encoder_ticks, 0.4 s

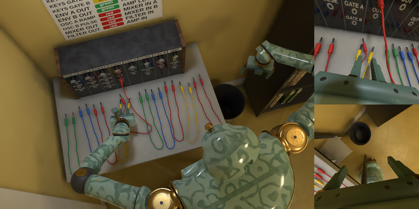R joints 107 77 -118 106 -118 86 -135, 414 -434 925, 0 -1 -100, -66 -75 1, 110. L joints 84 49 -116 100 15 -34 -82, 575 210 857, 71 -30 -64, -37 -93 2, 24. Torso joints 338. Base. Camera 20 225 2227, 34 -12 -93, -46 -89 -6
3271,2922,706,3252,706,3030,515,110,3001,2604,731,3189,2223,1657,1115,24,338,0,0,2048

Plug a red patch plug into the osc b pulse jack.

3270,2922,706,3252,706,3030,515,110,3004,2629,729,3223,2221,1645,1115,24,338,0,0,2048
